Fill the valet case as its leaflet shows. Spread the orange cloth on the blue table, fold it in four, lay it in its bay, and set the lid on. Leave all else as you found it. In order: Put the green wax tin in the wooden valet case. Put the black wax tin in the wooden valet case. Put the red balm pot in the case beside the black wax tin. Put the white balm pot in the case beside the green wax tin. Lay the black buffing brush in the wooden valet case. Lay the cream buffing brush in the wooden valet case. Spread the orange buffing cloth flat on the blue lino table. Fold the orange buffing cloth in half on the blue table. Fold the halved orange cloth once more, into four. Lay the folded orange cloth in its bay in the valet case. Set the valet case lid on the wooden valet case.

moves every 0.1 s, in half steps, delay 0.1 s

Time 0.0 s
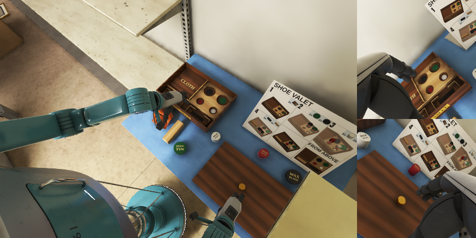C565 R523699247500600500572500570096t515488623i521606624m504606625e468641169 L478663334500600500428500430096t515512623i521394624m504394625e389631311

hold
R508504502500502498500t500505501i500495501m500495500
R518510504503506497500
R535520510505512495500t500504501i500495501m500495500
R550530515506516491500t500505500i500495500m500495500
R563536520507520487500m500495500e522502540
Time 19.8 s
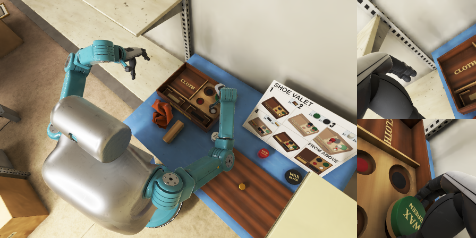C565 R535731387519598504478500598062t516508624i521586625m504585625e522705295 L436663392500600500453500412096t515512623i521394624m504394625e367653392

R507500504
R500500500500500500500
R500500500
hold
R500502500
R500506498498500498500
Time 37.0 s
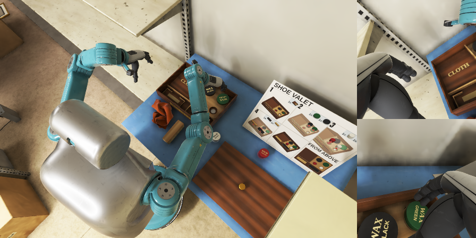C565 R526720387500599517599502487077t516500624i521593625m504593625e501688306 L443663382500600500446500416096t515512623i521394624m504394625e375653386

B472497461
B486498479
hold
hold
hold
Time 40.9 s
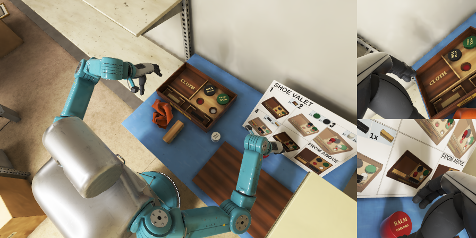C565 R579726307500600500600500504061t515509624i521585625m504585625e528697239 L450663369500600500438500421096t515512623i521394624m504394625e382653382

R500536500
R498534500
R498528500
R500516500
hold
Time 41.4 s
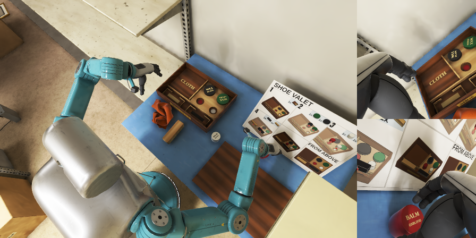C565 R578734307500600500600500504061t515509624i521585625m504585625e527700239 L450663369500600500438500421096t515512623i521394624m504394625e382653382

hold
Rt500503500i500497500m500497500
Rt500508500i500492500m500492500
Rt500512500i500488500m500488500
Rt500511500i500489500m500488500
Rt500502500i500498500m500499500
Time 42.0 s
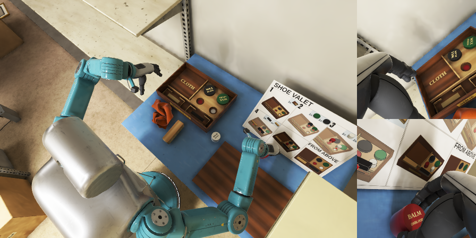C565 R579735307500600500600500504041t515518625i521575626m504574625e527700239 L450663369500600500438500421096t515512623i521394624m504394625e382653382

Rt501505499i500498499m500501499
Rt501511498i500495499m500500499
Rt501512498i500493499m500497499
Rt500513497i500490498m500494499
Rt501513498i500489498
Rm500494499
hold
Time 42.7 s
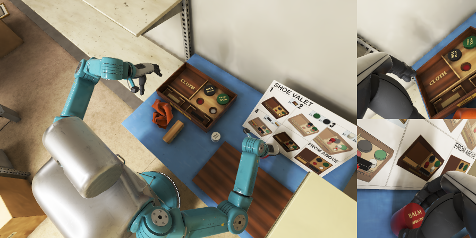C565 R579735307500600500600500504039t515520624i522574625m504575625e527700239 L450663369500600500438500421096t515512623i521394624m504394625e382653382

hold
R498484502500498500500
R492466507500496500500
R476456527500488500500
R455454550500476500500
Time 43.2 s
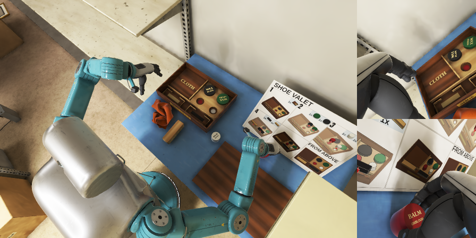C565 R578731307500600500600500505039t515519624i522573625m504574625e527699239 L450663369500600500438500421096t515512623i521394624m504394625e382653382

R439452567500468500500
R433452572500466500500
R433452574500466500500e501484545
R433452574500466500500
R431456575500466500500
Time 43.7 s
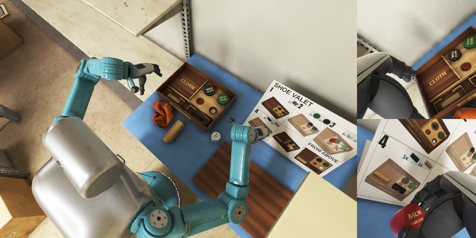C565 R563719324500600500595500531039t515519624i522573625m504574625e527697248 L450663369500600500438500421096t515512623i521394624m504394625e382653382

R428462577500464500500
R428470579500464500500
R427480581502464502500
R425492580502462502500
R425502580500462500500
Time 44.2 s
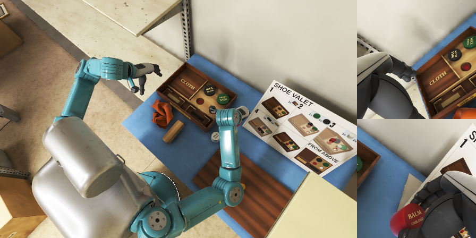C565 R544710344500600500580500560039t515519624i522573625m504574625e524693263 L450663369500600500438500421096t515512623i521394624m504394625e382653381

R425512580500462500500e475494550
R426522578502464500500e471496547
R428532577502464500500e466500544
R431538575502464500500
R431544575500466500500
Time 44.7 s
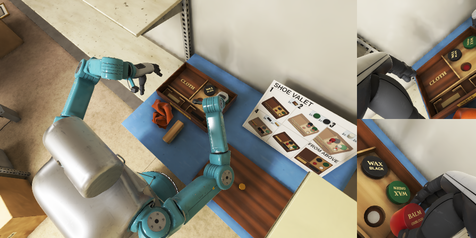C565 R523715367500600499553500585039t515519624i522573625m504574625e514692279 L450663369500600500438500421096t515512623i521394624m504394625e382653381

R433544574500466500500
R436542570502468500500
R444538562502472500500
R457530546502478500500
R473518531502484500500
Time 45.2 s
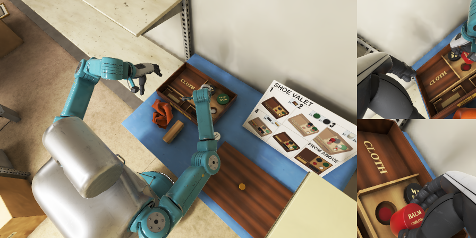C565 R506726384500600499527501596039t515519624i522573625m504574625e502690291 L450663369500600500438500421096t515512623i521394624m504394625e382653381

R486508515
hold
hold
Rt502515497i499491498
hold
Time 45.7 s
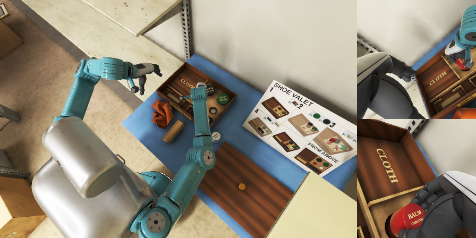C565 R504728387500600500522500598039t515519624i522573625m504574625e500690292 L450663369500600500438500421096t515512623i521394624m504394625e382653381

hold
R500500500
R498504500
R498508500
R498510500500500502500
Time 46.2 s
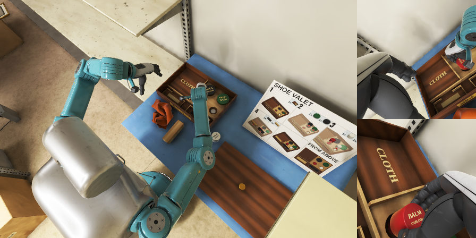C565 R504729387500600500522500598039t516519624i521574625m504574625e500690292 L450663369500600500438500421096t515512623i521394624m504394625e381653382

R498510498
R498510498
R500510500
R500510500
R498510500
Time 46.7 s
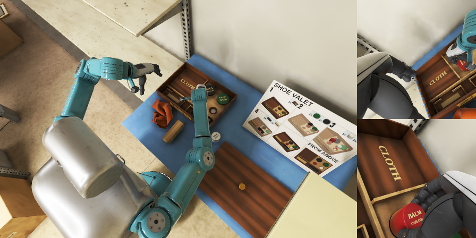C565 R503732387499600500522501598039t516519624i521574625m504574625e500691292 L450663369500600500438500421096t515512623i521394624m504394625e381653382

R500510500
R500510500
hold
hold
hold
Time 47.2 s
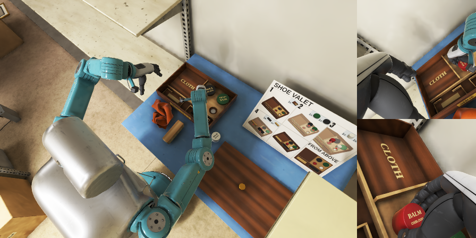C565 R503733387499600500522501598040t515519624i521574625m504574625e499692291 L450663369500600500438500421096t515512623i521394624m504394625e382653381

hold
Rt500511498i499493499m501497499
R500500500t500504500i500498500m500499500
Rt500499500i500501500m500501500
R500496500t500499500i500501500m500501500
R500484500t500498500i500502500m500502500
R500468500t500498500i500502500m500502500
R500454500t500494500i500505500m500505500
R500446500t500495500i500505500m500505500
R500450500m500504500
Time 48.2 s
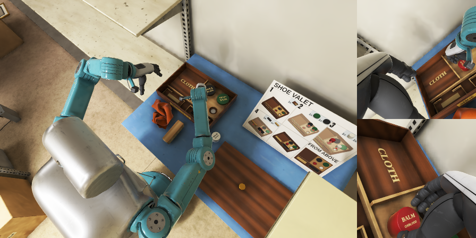C565 R503727387499600500522500598047t515515624i521578625m504578625e500690292 L450663369500600500438500421096t515512623i521394624m504394625e382653381

R500462500
R500480500
hold
R500500500
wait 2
R505494485500506500500t500496500i500504500m500504500
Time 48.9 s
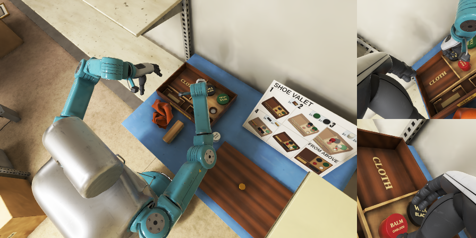C565 R503719387499600500522501598054t515512624i521581625m504582625e501687293 L450663369500600500438500421096t515512623i521394624m504394625e381653382

R511488466500514500500e530514474
R519484443500524500500t500497500
R524482425500530500500
R529484412500536500500
R533490405498538500500
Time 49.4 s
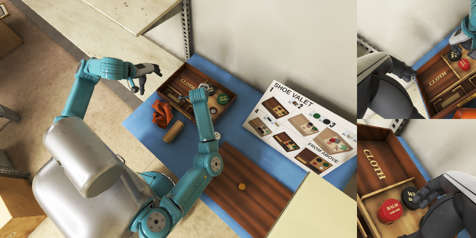C565 R508715374499600501540500592062t515508624i521585625m504585625e511693282 L450663369500600500438500421096t515512623i521394624m504394625e382653382

R533500403498540500500
R532508400498540500500
R532518398498540500500
R534526399498540500500
R533532405498538502500
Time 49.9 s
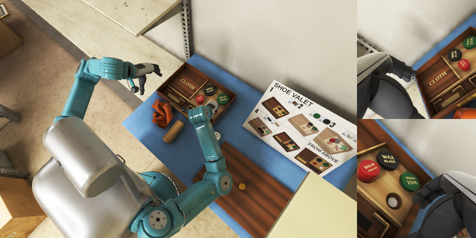C565 R515716351500600501567499575062t515508624i521585625m504585625e517700268 L450663369500600500438500421096t515512623i521394624m504394625e382653382

R529536414498534502500e512522433
R522532435498526500500
R516522456498516500500
R507512479498508500500
hold
